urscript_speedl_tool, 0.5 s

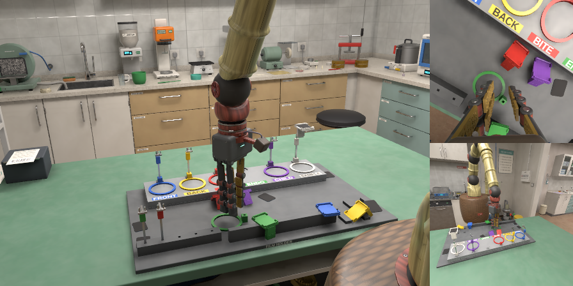R 32 431 781, 1 100 0, 63 0 77, 30. Base. Camera 483, -1 34 94, 100 3 0

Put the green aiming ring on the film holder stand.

speedl(in_tool([-0.039, 0.005, -0.024, 0.00, 0.00, 1.09]), a=5)
rq_move(197)
set_base([0.000, 0.000, 0.000])
